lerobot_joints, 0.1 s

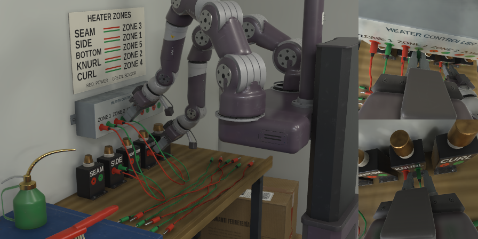R joints -3 60 29 89 1 -42 0, 558 -161 75, 70 3 -72, 5 -100 0, 28. L joints -26 34 26 99 45 -27 -22, 553 26 241, 70 1 -72, 1 -100 0, 10. Torso joints 874. Base. Camera -485 1351 680, 52 -82 -26, -85 -53 -1
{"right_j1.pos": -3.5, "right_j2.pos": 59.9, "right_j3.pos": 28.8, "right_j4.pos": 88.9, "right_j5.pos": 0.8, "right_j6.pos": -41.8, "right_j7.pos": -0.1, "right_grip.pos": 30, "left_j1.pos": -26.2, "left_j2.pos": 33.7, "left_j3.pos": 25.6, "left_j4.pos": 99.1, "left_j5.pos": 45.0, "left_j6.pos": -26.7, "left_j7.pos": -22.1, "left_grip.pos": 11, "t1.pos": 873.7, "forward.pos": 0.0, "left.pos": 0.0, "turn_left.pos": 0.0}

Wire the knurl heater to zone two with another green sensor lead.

{"right_j1.pos": -3.4, "right_j2.pos": 60.1, "right_j3.pos": 28.6, "right_j4.pos": 88.7, "right_j5.pos": 0.7, "right_j6.pos": -41.5, "right_j7.pos": 0.0, "right_grip.pos": 30, "left_j1.pos": -25.4, "left_j2.pos": 35.5, "left_j3.pos": 24.6, "left_j4.pos": 96.9, "left_j5.pos": 45.3, "left_j6.pos": -25.9, "left_j7.pos": -23.2, "left_grip.pos": 0, "t1.pos": 873.7, "forward.pos": 0.0, "left.pos": 0.0, "turn_left.pos": 0.0}
